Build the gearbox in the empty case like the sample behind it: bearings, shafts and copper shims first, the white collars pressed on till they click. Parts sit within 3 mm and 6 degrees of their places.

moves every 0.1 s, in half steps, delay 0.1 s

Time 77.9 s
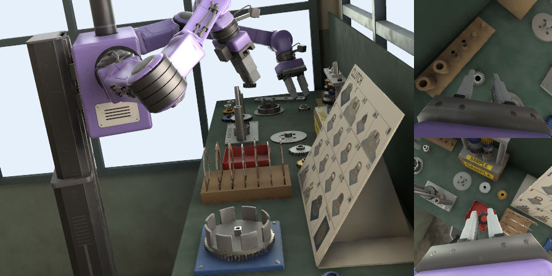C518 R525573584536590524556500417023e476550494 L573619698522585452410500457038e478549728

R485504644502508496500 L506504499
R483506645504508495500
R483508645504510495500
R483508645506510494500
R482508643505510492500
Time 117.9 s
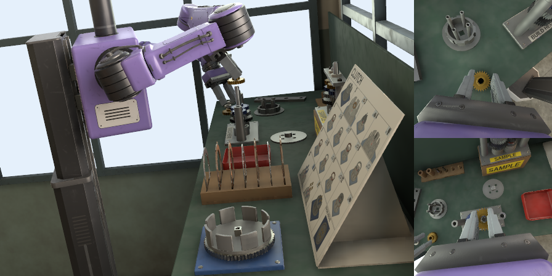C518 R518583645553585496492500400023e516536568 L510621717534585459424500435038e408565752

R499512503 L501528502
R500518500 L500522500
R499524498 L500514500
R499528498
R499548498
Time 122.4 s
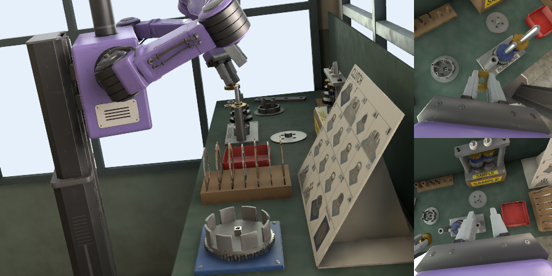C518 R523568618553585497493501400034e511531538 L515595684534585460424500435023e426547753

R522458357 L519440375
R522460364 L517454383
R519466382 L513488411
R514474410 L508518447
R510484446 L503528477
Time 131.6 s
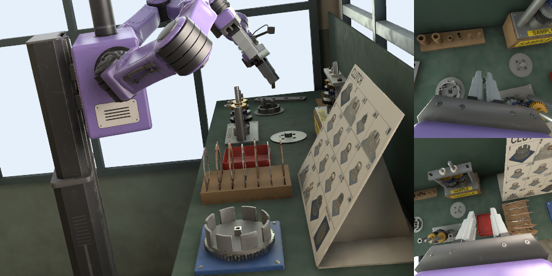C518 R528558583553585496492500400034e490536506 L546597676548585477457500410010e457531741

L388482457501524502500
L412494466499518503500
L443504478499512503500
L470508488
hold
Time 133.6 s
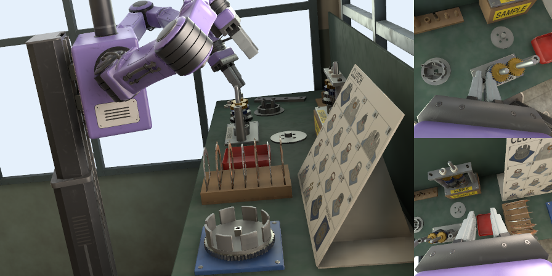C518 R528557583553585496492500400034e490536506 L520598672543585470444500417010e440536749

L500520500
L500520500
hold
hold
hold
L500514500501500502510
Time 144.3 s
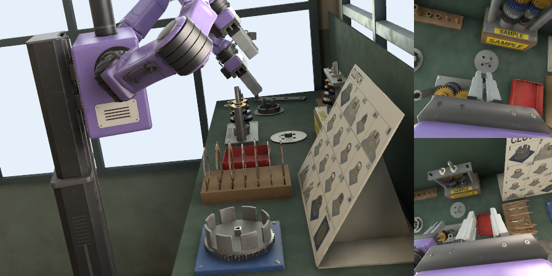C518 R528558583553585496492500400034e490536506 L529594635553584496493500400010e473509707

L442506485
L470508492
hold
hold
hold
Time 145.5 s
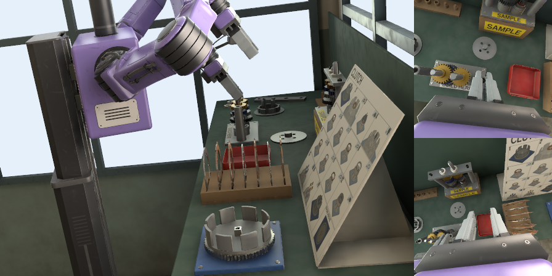C518 R528558583553585496492500400034e490536506 L517596632553585496493500400010e472507705

L498520501
L498520501
L500520500
L500514500
L500508500
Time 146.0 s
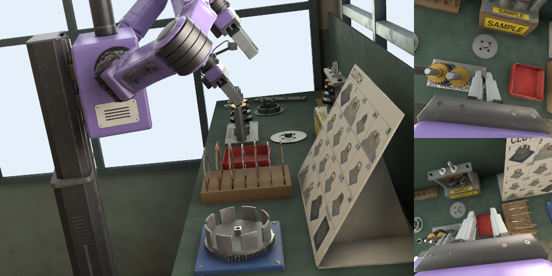C518 R528558583553585496492500400034e490536506 L517600632553585496492500400010e473508703

hold
hold
L500506500499500503540
L500504500
hold
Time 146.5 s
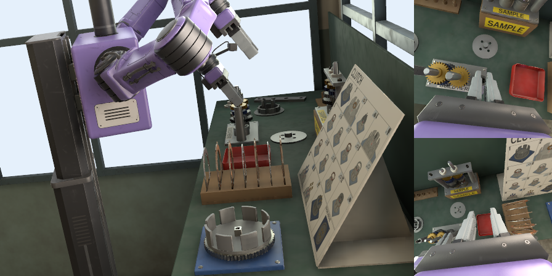C518 R528558583553585496492500400034e490536506 L517601632553585496493500400028e473508703

L500490500500500500500
L500460500
L501426502
L511398514500502504500
L523394531501506509500
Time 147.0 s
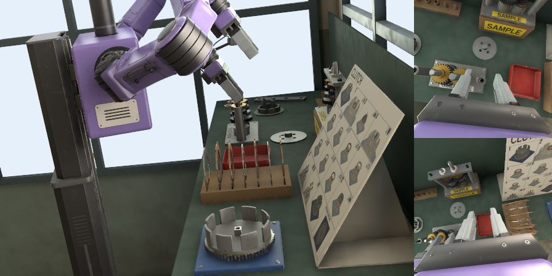C518 R528558583553585496492500400034e490536506 L517594632553585496493500400050e471507705

L545424560501508513500
L563466583502510515500
L576504601503510517500
L582526607503510517500
L581536610503508517500
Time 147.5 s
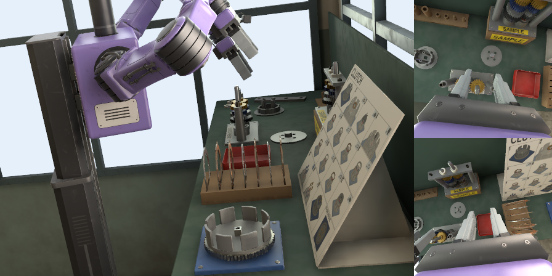C518 R528557583553585496493500400034e490536506 L528583646544589494487500401050e464508718

L579538609502508515500
L573536612504508514500
L570536614504510514500
L563536618505510516500
L559538623505510516500
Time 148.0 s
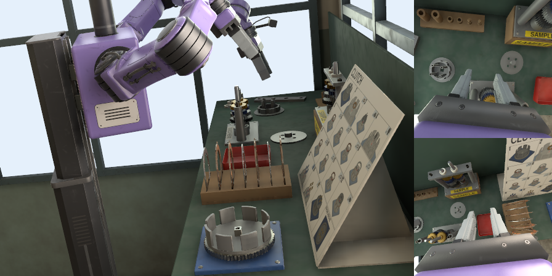C518 R528557583553585496493500400034e490536506 L543591668534594493481500402050e465518727

L551538626505508516500
L545538627505508516500
L537536629505508516500
L530536633504510514500
L522536636504510514500
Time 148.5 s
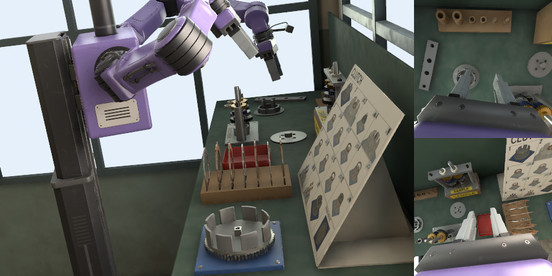C518 R528557583553585496492500400034e490536506 L553598694522597494475500403050e467526731

L516536637505510516500
L513534636506508515500
L510534636506508515500
L508540635506508515500
L507544630506510515500
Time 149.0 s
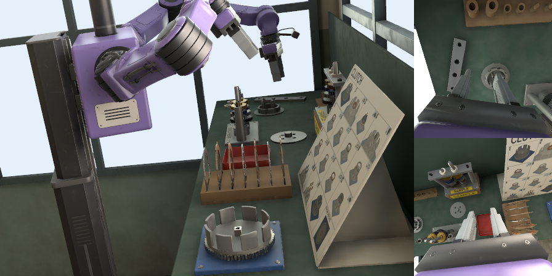C518 R528557583553585496492500400034e490536506 L556606721511599496468499405050e468532733

L505564615506510515500
L506580592505510513500
L503588556506506510500
L502578527504504507500
L500552507505502504500
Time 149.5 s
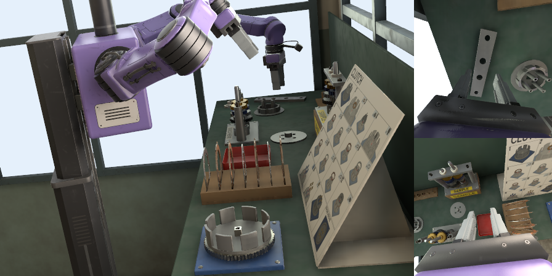C518 R528558583553585496492500400034e490536506 L557620741501600499463499407050e476543730

L500526500
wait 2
L500500500
hold
L500504500
L500512500499502498500
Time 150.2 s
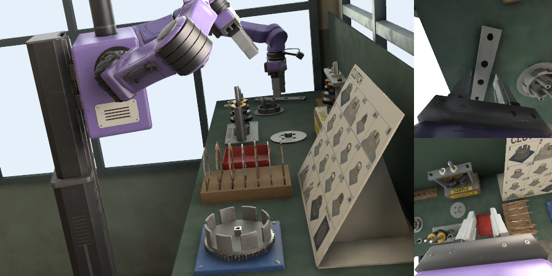C518 R528558583553585496492500400034e490536506 L557625742500600500462500407050e478546729

L501522502
L501530502
L501530502
L500524500
L500514500
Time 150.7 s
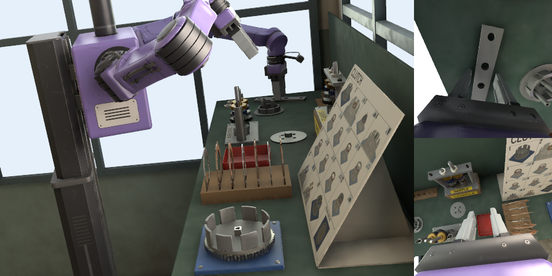C518 R528558583553585496492500400034e490536506 L557629742500600500461500408050e478549729

hold
hold
hold
L500500500500500500460
L500500500500500500460
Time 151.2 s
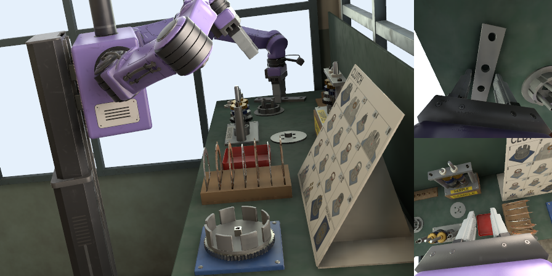C518 R528558583553585496492500400034e490536506 L557631742500600500461500408050e478550728

L500500500500500500461
hold
L499494498500502500500
L497462495500506500500
L496426486500514500500
L488402456500526500500
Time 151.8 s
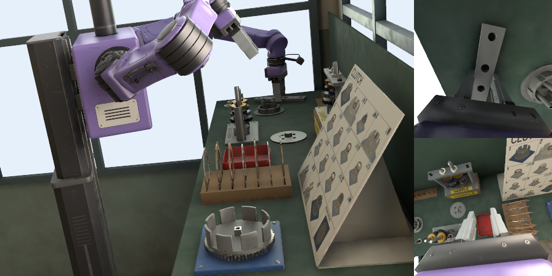C518 R529558584553585496492500400034e490536506 L557628742500600500460500408037e478549729

L476402424500538500500
L465418390501546502500
L461432375501550502500e468432505
L458444367499550503500e475440496
L457448365498552501500
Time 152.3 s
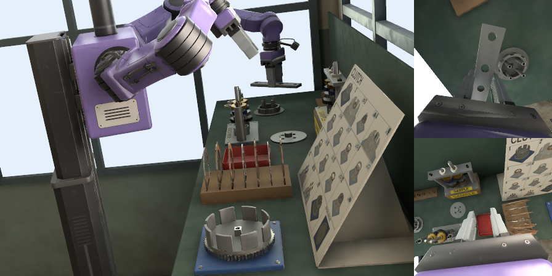C518 R528558583553585496492500400034e490536506 L552611724500600501436501423037e472536731

L456450363498552501500
L456448363498552501500
L456450363500550500500
L458450362500550500500
L458450362500552500500
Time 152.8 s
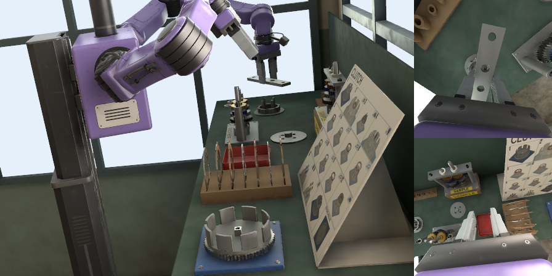C518 R528557583553585496492500400034e490536506 L544601697501600500414501450037e469526729

L458448362499552503500
L457450365499552503500
L457450365498550501500
L458452367500550500500
L461454372500548500500
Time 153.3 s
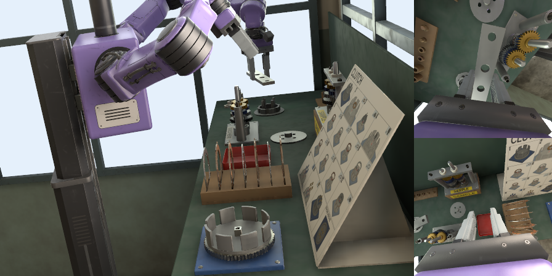C518 R528558583553585496492500400034e490536506 L535591670500600500401500484037e471519722

L467470394500540500500
L474486420498530501500
L484498454
hold
hold
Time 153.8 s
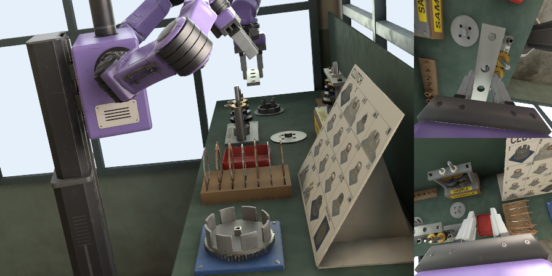C518 R528558583553585496492500400034e490536506 L530587652500600500400500507037e474515713

hold
hold
L470498501
L442498504
L426498504
L429498505e467484527
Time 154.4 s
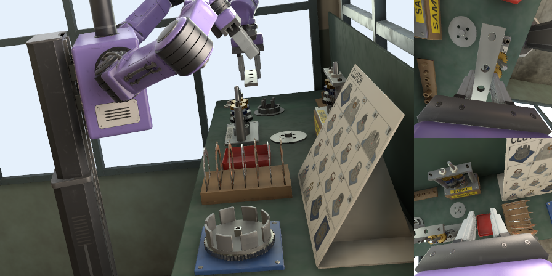C518 R529558583553585496492500400034e490536506 L526587652500600500400500507037e473515715

L451500503
L473504502
L491506501
L497508499
L498512501
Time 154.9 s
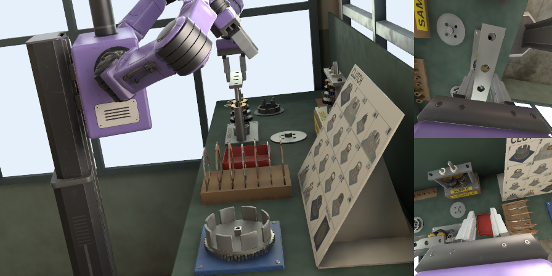C518 R528558583553585496492500400034e490536506 L517587652500600500400500507037e468513718

L498516501
L498520501
L500520500
L500522500
L500520500
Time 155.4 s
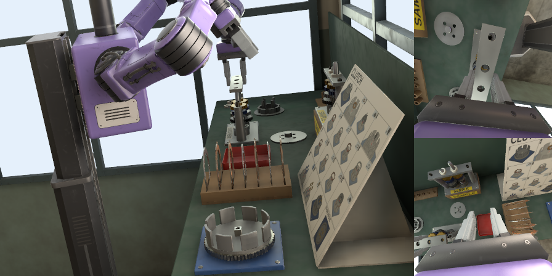C518 R528558583553585496492500400034e490536506 L517591652500600500400500507037e469514719

L500520500
L500520500
L500520500
L500520500
L499520498
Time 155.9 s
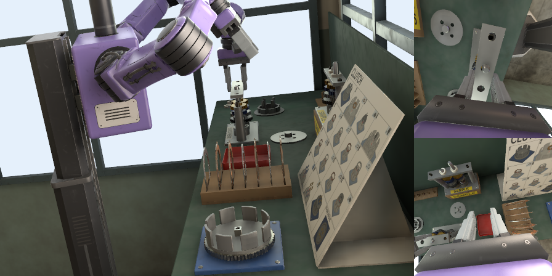C518 R528558583553585496492500400034e490536506 L517595652500600500400500507037e471516718

L499520498
L498520501
L500520500
L500520500
L500520500
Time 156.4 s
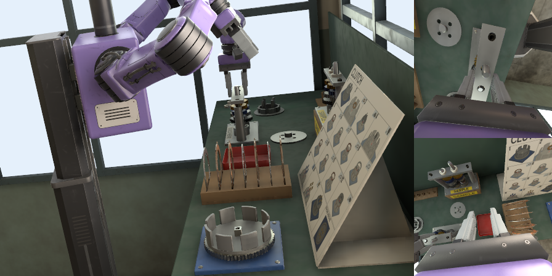C518 R528558583553585496492500400034e490536506 L517600652500600500400500507037e472517718

L498514501
hold
hold
hold
L500500500500502500511
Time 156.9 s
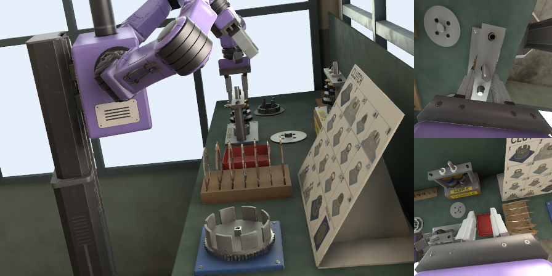C518 R528558583553585496492500400034e490536506 L517602652500600500400500507037e473519719

hold
L500498500
L500492500
L499462503
L500432512500498500500
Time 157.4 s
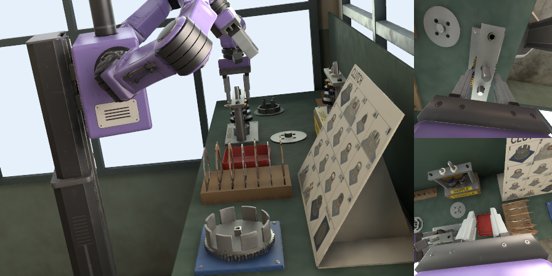C518 R528558583553585496492500400034e490536506 L517602652500600500400500508048e473518719

L498430548
L495452589
L492488623
L491516638
L491534642
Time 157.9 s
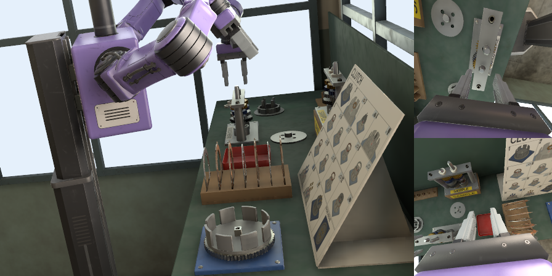C518 R528558583553585496492500400034e490536506 L516592663500600499400500507048e464516726

L491540642
L491542642
L491540642
L490542643
L490542643
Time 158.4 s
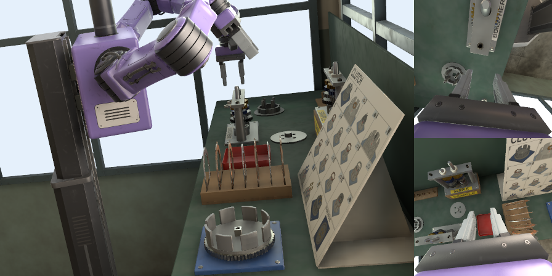C518 R528558583553585496493500400034e490536506 L515599692500600499400500507048e449524741

L490542643503500501500
L492542644
L492542644
L492542644
L491542645
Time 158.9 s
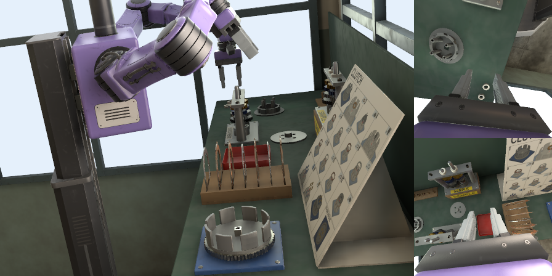C518 R528558583553585496493500400034e490536506 L513607720500600499400500507048e436534749

L490544643
L489550639
L492558628
L495566594
L497566558
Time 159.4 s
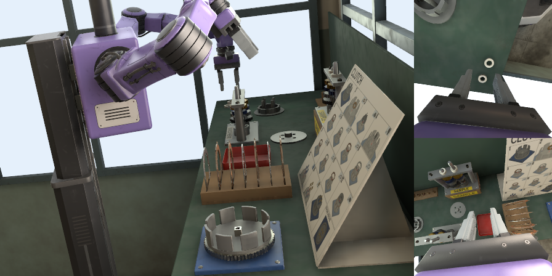C518 R528557583553585496493500400034e490536506 L511616748500600499400500507048e430541752

L498550524
hold
hold
hold
hold
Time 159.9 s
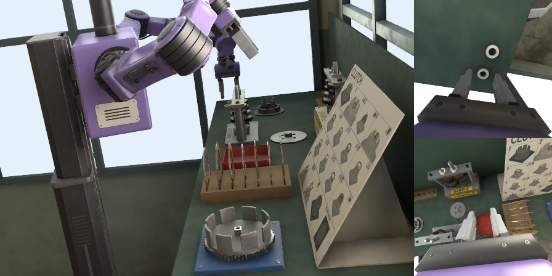C518 R528558583553585496492500400034e490536506 L511625755500600500400500507048e431543752

L499508503502500499492
L499518503
L499526503
L498528501
L500524500
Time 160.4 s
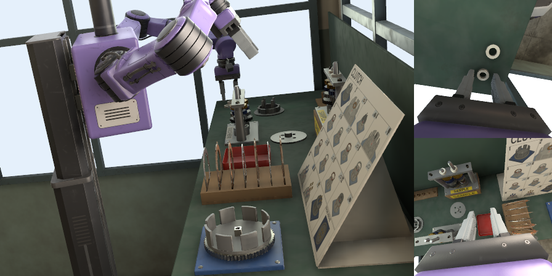C518 R528557583553585496492500400034e490536506 L511628756500600501400500507040e432544752

L500518500
hold
hold
hold
hold
L499500498500500500460
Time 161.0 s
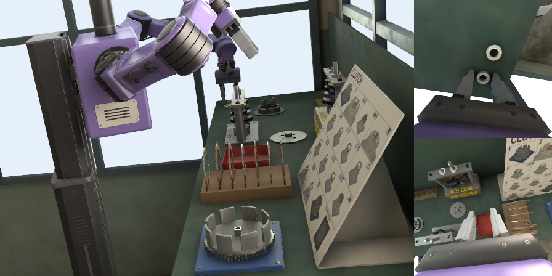C518 R528558583553585496492500400034e490536506 L511631756500600501400500507040e433544752

hold
hold
hold
L500482493
L503452477500496500500
L505430446500492500500
